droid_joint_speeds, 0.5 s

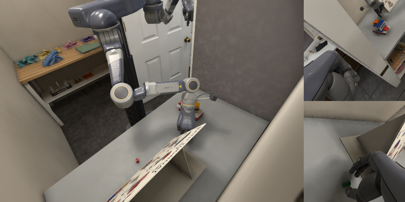R joints 41 58 -90 78 25 -99 112, 529 -298 41, 0 0 -100, 26 -97 0, 29, tips 15 25 125, 24 69 126, 6 69 126, -10 40 66, -22 39 59. L joints 100 77 -43 124 116 -100 -10, 282 301 349, 1 0 -100, -77 64 0, 0, tips 21 -44 80, 17 -48 125, 6 -43 75, -10 -41 66, -23 -38 59. Torso joints 656. Base. Camera 649 -700 651, -45 58 -67, 85 51 -13

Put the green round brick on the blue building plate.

[0.01, -0.07, -0.03, -0.03, -0.05, 0.07, 0.03, 0.69, 0.000, 0.000, 0.000, 0.000, 0.000, 0.000, 0.000, 0.000, 0.000, 0.000, 0.000, 0.000, 0.000, 0.000, 0.000, 0.00, 0.00, 0.00, 0.00, 0.00, 0.00, 0.00, 1.00, 0.000, 0.000, 0.000, 0.000, 0.000, 0.000, 0.000, 0.000, 0.000, 0.000, 0.000, 0.000, 0.000, 0.000, 0.000, 0.000, 0.000, 0.000, 0.000]
